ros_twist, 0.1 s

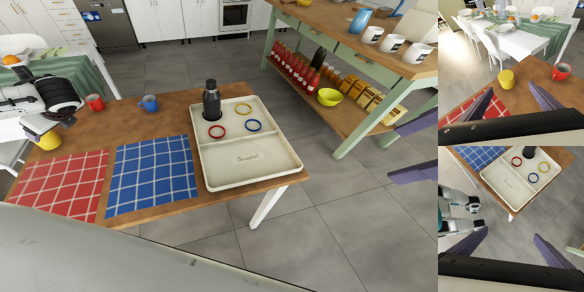R 413 -276 226, 12 28 -95, 92 -39 0, 128. L 375 626 107, 8 77 -63, 99 -11 -1, 100. Base. Head 14 52. Camera 143 19 480, 60 15 -78, 25 -97 0

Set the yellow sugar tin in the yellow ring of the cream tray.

right_twist: {linear: {x: 0.000, y: 0.000, z: 0.000}, angular: {x: 0.00, y: 0.00, z: 0.00}}
right_gripper: {position: 0.127}
left_twist: {linear: {x: -0.032, y: 0.062, z: -0.014}, angular: {x: 0.01, y: -0.04, z: 0.16}}
left_gripper: {position: 0.100}
cmd_vel: {linear: {x: 0.000, y: 0.000}, angular: {z: 0.00}}
head: {pan: 0.00, tilt: 0.00}
